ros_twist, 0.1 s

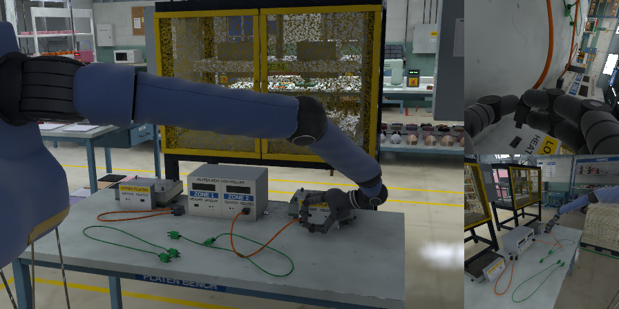R 791 -637 71, 14 91 -40, -6 41 91, 8, tips 0 -40 170, 15 -12 158, -15 -7 161. Base. Camera -832 -931 700, 92 31 -24, 31 -95 -3

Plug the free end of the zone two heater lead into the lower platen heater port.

twist: {linear: {x: -0.010, y: 0.014, z: -0.004}, angular: {x: -0.76, y: 0.09, z: 0.01}}
gripper: {position: 0.000}
thumb: {thumb_x: 0.000, thumb_y: 0.000, thumb_z: 0.000}
index: {index_x: 0.000, index_y: 0.000, index_z: 0.000}
middle: {middle_x: 0.000, middle_y: 0.000, middle_z: 0.000}
cmd_vel: {linear: {x: 0.000, y: 0.000}, angular: {z: 0.00}}
